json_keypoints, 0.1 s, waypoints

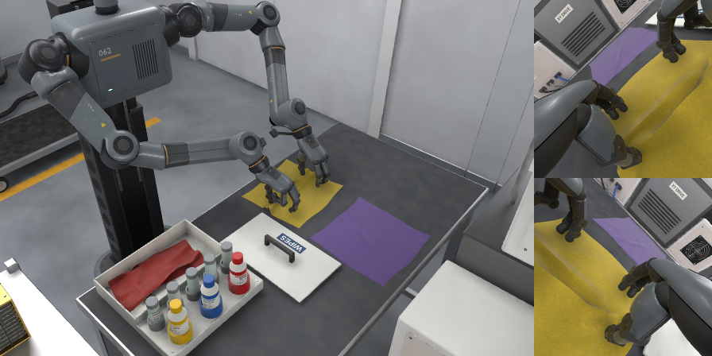R 537 210 19, 6 2 -100, 95 32 6, 59, tips 17 9 123, 27 85 125, 6 83 124, -13 40 66. L 509 369 18, 5 -1 -100, -100 2 -5, 61, tips 17 -7 124, 27 -86 125, 6 -83 124, -13 -40 67. Base. Camera 1355 -593 1039, -58 52 -63, 67 74 0
{"right": {"points": [529.7, 208.0, 138.3, 500.0, 197.6, 16.0, 574.3, 222.7, 21.1], "thumb": [17.0, 9.1, 123.4], "index": [27.0, 84.8, 124.9], "middle": [5.6, 83.5, 124.3], "ring": [-13.1, 40.3, 66.4]}, "left": {"points": [502.9, 370.1, 138.0, 468.8, 370.1, 16.1, 549.3, 368.6, 20.2], "thumb": [17.0, -7.2, 123.7], "index": [27.1, -85.6, 124.6], "middle": [5.6, -83.0, 124.3], "ring": [-13.1, -40.3, 66.8]}, "base": [0.0, 0.0, 0.000]}

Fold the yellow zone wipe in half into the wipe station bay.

{"right": {"points": [529.2, 207.8, 137.1, 503.9, 198.8, 15.5, 567.3, 220.1, 19.1], "thumb": [17.0, 13.1, 123.4], "index": [26.9, 78.5, 124.9], "middle": [5.6, 76.8, 124.4], "ring": [-13.6, 40.7, 67.1]}, "left": {"points": [502.7, 372.3, 136.8, 473.7, 372.1, 15.3, 543.3, 370.1, 18.7], "thumb": [17.1, -12.5, 123.6], "index": [27.0, -79.7, 124.8], "middle": [5.6, -76.4, 124.5], "ring": [-13.3, -40.2, 66.2]}}
